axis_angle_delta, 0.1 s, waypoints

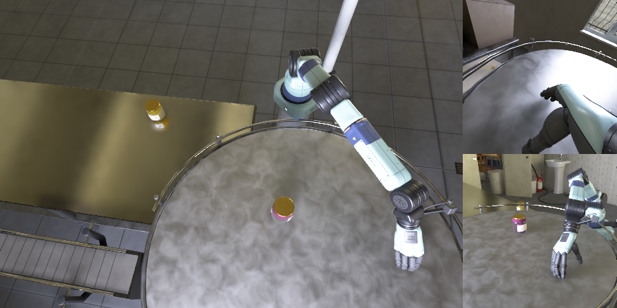R 251 779 187, -24 18 -95, 65 76 -2, 96, tips 15 -13 123, 21 106 124, 5 107 125, -13 110 121, -28 104 102. Camera 766 580 1223, -22 -38 -90, -81 59 -5

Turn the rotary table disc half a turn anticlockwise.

position: -5.9 -12.8 -1.0; rotation: -0.57 0.73 -0.39 3.0; thumb: 0.0 0.0 0.0; index: 0.0 0.0 0.0; middle: -0.2 -0.9 0.2; ring: -0.2 -1.2 0.3; little: 0.0 0.0 0.0
